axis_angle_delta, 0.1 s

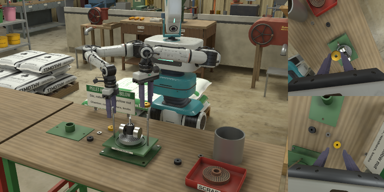R 417 -206 111, 0 0 -100, -98 -22 0, 58. L 525 85 274, -1 0 -100, 94 -33 -1, 38. Base. Camera 1768 793 879, -80 -47 -37, -50 87 -1

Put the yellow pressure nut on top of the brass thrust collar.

right position: -0.5 -0.7 -4.1; rotation: -0.18 0.09 0.98 0.7
left position: 2.0 -4.5 -0.9; rotation: -0.29 -0.95 -0.08 0.5; gripper: 2.8
base: 0.0 0.0 0.0
